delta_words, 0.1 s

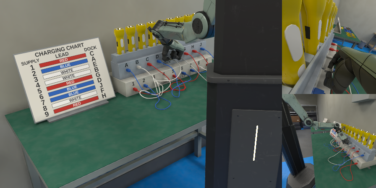R 126 481 1534, -19 92 33, 86 0 51, 1, tips 22 41 128, 25 67 131, 8 54 76, -14 52 67. Base. Camera 599, -3 40 92, 100 7 0

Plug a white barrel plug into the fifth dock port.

R right 2 down 3 near 1 tipaway 0 close 1t503517491i503483489m500500500r499500499 B500500500
